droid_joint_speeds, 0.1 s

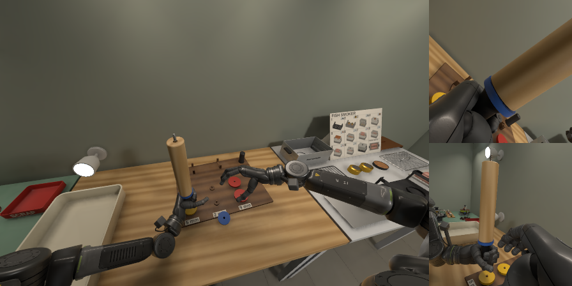R joints 31 75 -49 117 -35 29 133, 366 -162 208, -8 72 -69, 70 53 47, 66, tips 15 6 125, 21 87 126, 4 87 126, -13 88 122, -27 90 109. L joints 54 28 -106 98 114 53 37, 447 -64 131, 27 -96 7, -96 -27 -2, 12, tips 7 -4 123, 20 -28 77, 5 -33 71, -9 -31 67, -19 -30 65. Torso joints 360. Base. Head -15 36. Camera 79 -24 647, 78 -21 -59, -26 -97 0

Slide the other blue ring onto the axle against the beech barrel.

[0.17, 0.06, -0.10, 0.00, -0.46, 0.24, -0.12, 0.31, 0.000, 0.000, 0.000, 0.000, 0.000, 0.000, 0.000, 0.000, 0.000, 0.000, 0.000, 0.000, 0.000, 0.000, 0.000, 0.00, 0.00, 0.00, 0.00, 0.00, 0.00, 0.00, 0.87, 0.000, 0.000, 0.000, 0.000, 0.000, 0.000, 0.000, 0.000, 0.000, 0.000, 0.000, 0.000, 0.000, 0.000, 0.000, 0.000, 0.000, 0.000, 0.00, 0.00, 0.00]
